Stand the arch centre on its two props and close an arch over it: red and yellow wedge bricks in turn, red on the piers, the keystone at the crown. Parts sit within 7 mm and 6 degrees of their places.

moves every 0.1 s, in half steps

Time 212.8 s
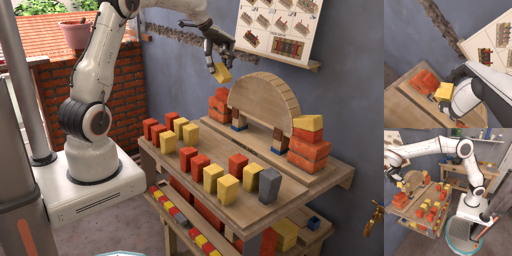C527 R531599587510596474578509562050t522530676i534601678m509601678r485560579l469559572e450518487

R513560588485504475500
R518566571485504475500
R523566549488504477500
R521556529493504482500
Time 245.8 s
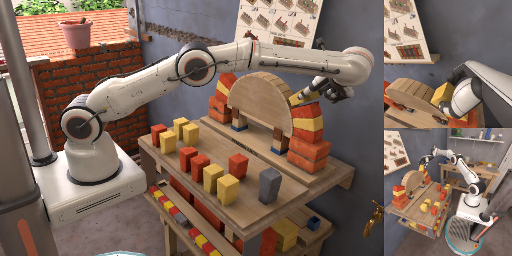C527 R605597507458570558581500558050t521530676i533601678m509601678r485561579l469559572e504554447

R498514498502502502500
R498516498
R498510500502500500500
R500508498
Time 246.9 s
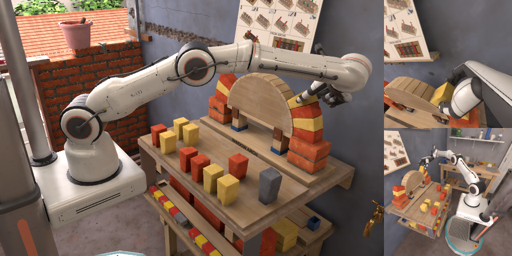C527 R605600507458569559582500558053t521528677i533601678m509601678r485561579l469559572e504554447

Rt500499500i500502500m500502500
Rt500499500i500502500m500502500
R503498496t500498500i500503500m500503500
R509486485500502498500t500493500i500508500m500508500r500498505l501498505
R514474472499504496500t500494500l500498505
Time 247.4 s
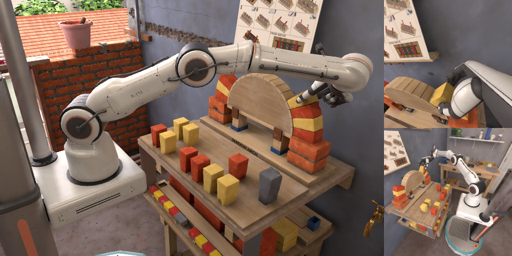C527 R606600506459569559582499557061t521525677i533606678m509606678r485560580l469559573e504554447

R513466458496508491500t500497500r501496506l501497508
R506466450493510486500r500498507l500499505
R487476442489508485500r500499506l501500504
R465490438484506487500r500501505l501500502
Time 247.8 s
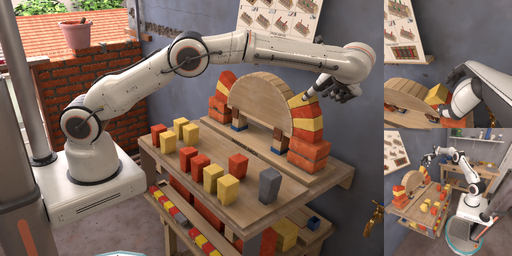C527 R607594496468575558585495553069t521522677i533611678m509611678r486557590l469556581e499545444

R444502432484500491500r500500503l501500502
R430512431483494495500r500500503l500500502
R421526435484492497500l500500502
R413534446488492500500
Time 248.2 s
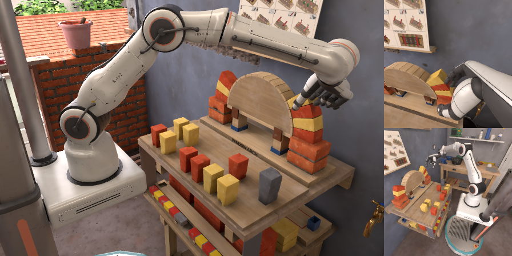C527 R593597482473583549584496554069t521522677i533611678m509611678r486557593l469556583e485528441

R411540458490492500500l501499501
R411544466490494500500
R410546472492496500500
R409550476492496498500
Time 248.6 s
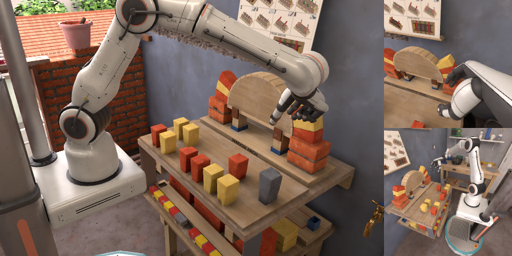C527 R573606474474586543583498556069t521522677i533611678m509611678r486557594l470555584e471518440

R406552479492496498500
R406552481492498498500
R407552484491498496500
R407550485489498496500
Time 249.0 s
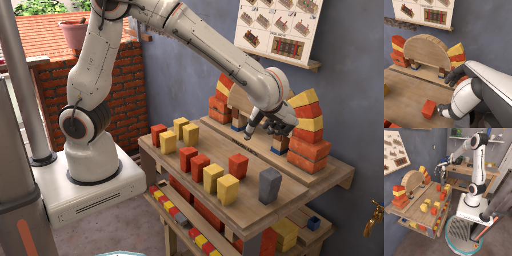C527 R553617470477590538582498557069t521522677i533611678m509611678r486557594l470555584e457511441

R405552483489498496500
R407552484489498494500
R409554484489496494500
R415552485487496493500
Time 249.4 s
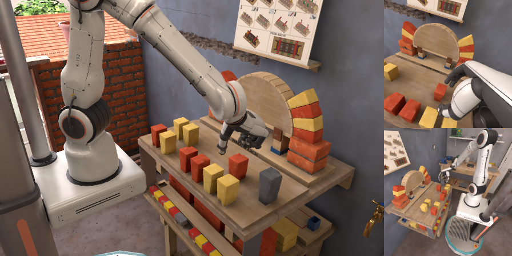C527 R533628466482594530582497557069t521522677i533611678m509611678r486557594l470555584e443507443

R427550487489498496500
R443544491491498496500
R465532493494498499500
R483522495496500501500
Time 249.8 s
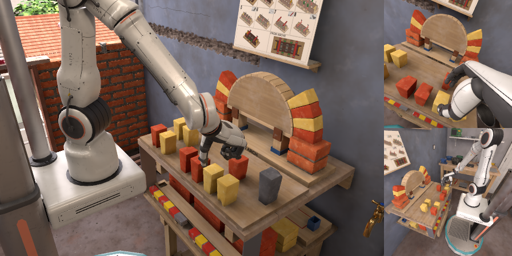C527 R520638464486596524581498558069t521522677i533611678m509611678r486557594l470555584e435506445

R495514497498500502500
hold
R502504500
hold
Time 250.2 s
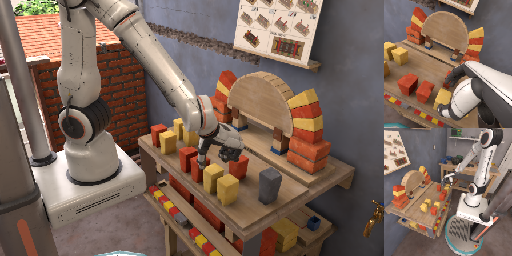C527 R519640464485596522581499558069t521522677i533611678m509611678r486557594l470555584e436506445

hold
hold
hold
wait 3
R504518499
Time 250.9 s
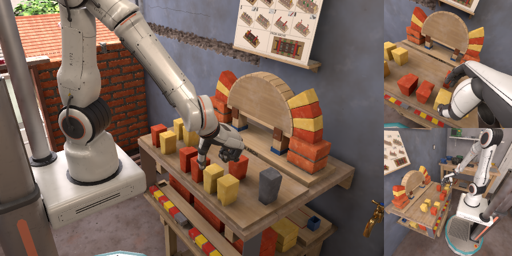C527 R519640464485596522581499558069t521522677i533611678m509611678r486557594l470555584e436506445

R504534499
R504548501
R502552500t500503500i500497500m500497500
R502546498t500509500i500491500m500491500
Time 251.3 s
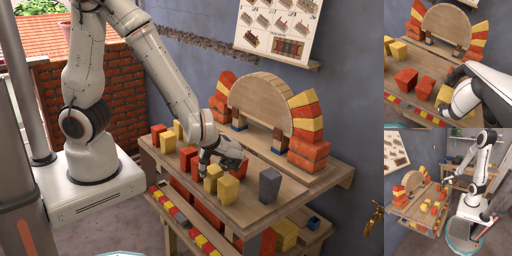C527 R519650464485596523581499558066t522523677i533610678m509610678r486557594l470555584e445507442

R500536498t500512500i500487500m500488500
R500520498t500511500i500493500m500489500
Rt500507499i500498499m500499499r500500499l500500499
Rt501521495i499492497m499493496r500500496l500501497
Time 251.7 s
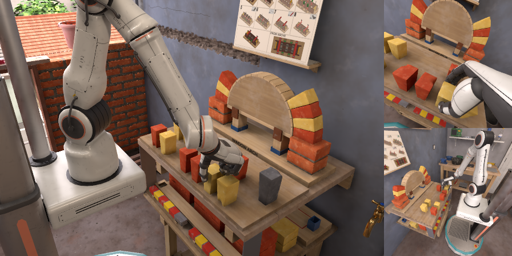C527 R520653464485596523581499558052t522529677i534603678m509603678r486557593l470556584e449509441

Rt503535490i498484496m499486494l501501496
Rt503536490i498482496m499483494r500500496l501501496
Rt503537489i498478495m500480494r500500496l501501497
R502498500t503537489r500500496l501501497
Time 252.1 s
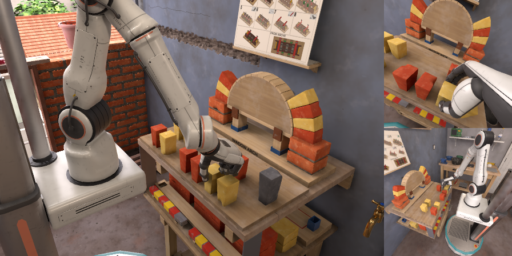C527 R520653464485596523581499558050t522532676i534602678m509602677r486557588l470557579e449509441

R502480500r500501496l501501497
R505458505498498500500r500501496l500501497
R511434515496496499500
R516418524496496499500t503537489i498481496m499482494r499501496l500501497
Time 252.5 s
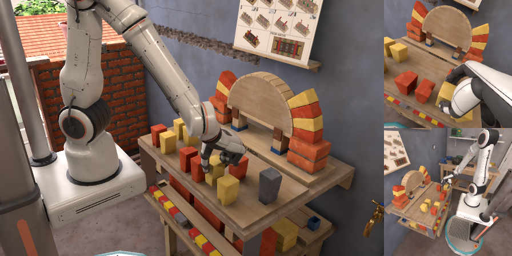C527 R521643467485597520580500559050t521531677i534602678m509602677r486558583l470558575e442507444

R522412535495496497500
R525416546493494496500t503535490m499483495r500501497l500501497
R528420555492492498500i498482496r500502498
R529424559492492498500t503533491
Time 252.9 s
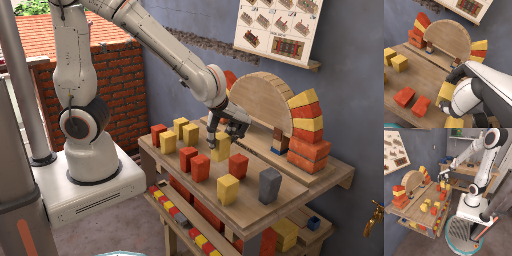C527 R526625477486598513577502563050t521531677i534602678m509602678r486559580l469559572e428505448

R528428565493492496500m499483495r499502499
R527432569491494496500t503532491i498483496m499484495
R526436573491494496500
R522442574493494496500
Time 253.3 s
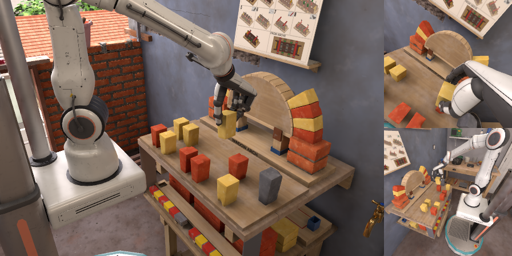C527 R531611492488599504574506567050t521531677i534602678m509602678r485560579l469560572e425505448

R520444575491494496500t503531492
R519446579491494496500
R516448585491496494500
R515452589489496494500
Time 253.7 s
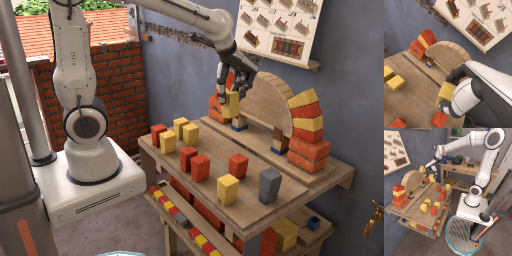C527 R535600509491599494572510569050t521531677i534602678m509602678r485560579l469560572e428505449

R512454592489496494500
R511454598489496494500
R507456599489498492500
R504460603488498489500
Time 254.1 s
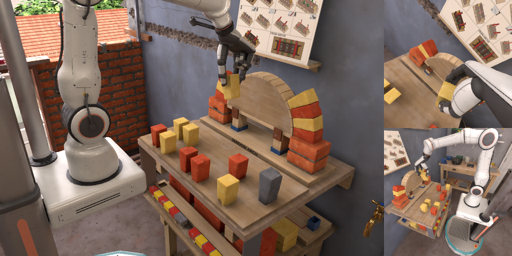C527 R537591530496599484571514569050t521531677i534602678m509602678r485560579l469560572e435506454

R502464602488498487500
R502468604488500487500
R499474606489502485500
R498480604487502483500
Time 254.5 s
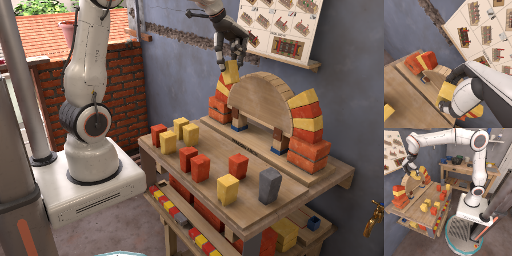C527 R537585552506596474573514567050t522531677i534602678m509602678r485560579l469560572e443509466

R500486604487502481500
R502496602486504479500
R505510599487504475500
R510518594485504475500
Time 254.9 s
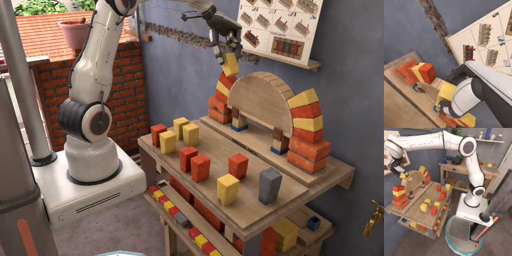C527 R539585574520591462577509563050t522531677i534602678m509602678r485560579l469560572e448516483

R515530587485506473500
R517540577485506473500
R517542558488504477500
R516538542491502482500
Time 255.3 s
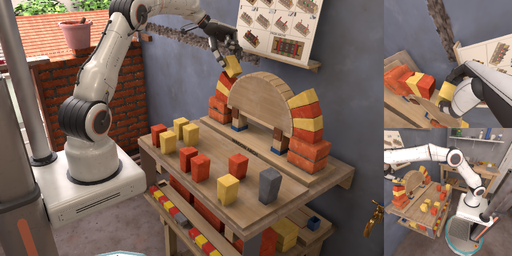C527 R543593590532582452581502558050t522531677i534602678m509602678r485560579l469560572e452529503

R512530521494502489500
R507522507497500493500
R502508498
R500502498
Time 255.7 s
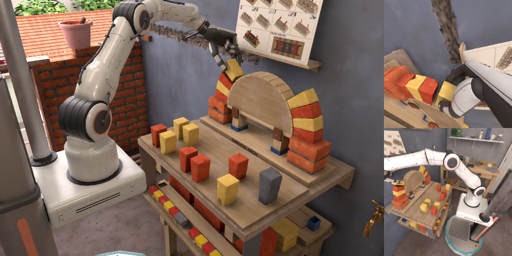C527 R545597592535579450582500558050t522531677i534602678m509602678r485560579l469560572e453534507

R500498498500500500500
hold
hold
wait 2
R499496496
